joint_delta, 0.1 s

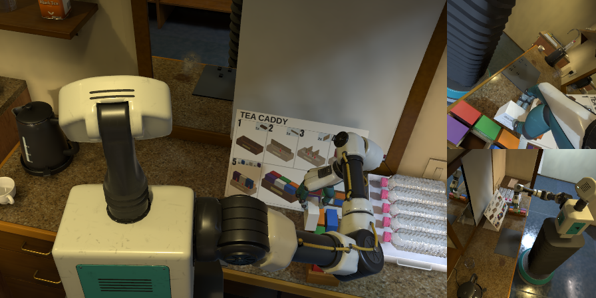R joints 16 51 86 88 -99 -81, 393 -429 187, 0 0 -100, 8 100 0, 27, tips 15 25 124, 24 67 125, 6 67 125, -10 43 56, -22 42 50. Torso joints 430. Base. Camera -504 -138 1230, 73 -2 -68, -1 -100 3

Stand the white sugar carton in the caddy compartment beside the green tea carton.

R500500502499500502485t501517496i499491498m500492498r500500500l500500500 B495473481
